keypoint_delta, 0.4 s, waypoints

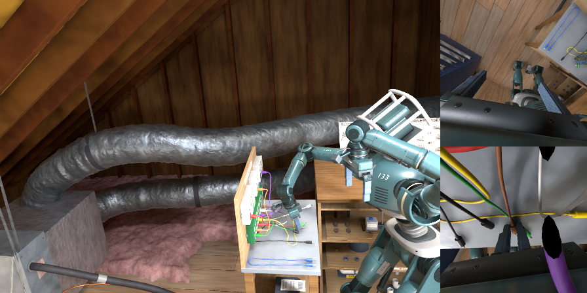R 285 1019 1633, 28 96 0, -4 1 100, 14. L 399 590 1133, 0 100 0, -14 0 99, 110. Base. Camera 1038, -4 32 95, 99 11 0

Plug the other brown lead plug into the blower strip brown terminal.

R500497500500501514501500487 L500500500 B499500500
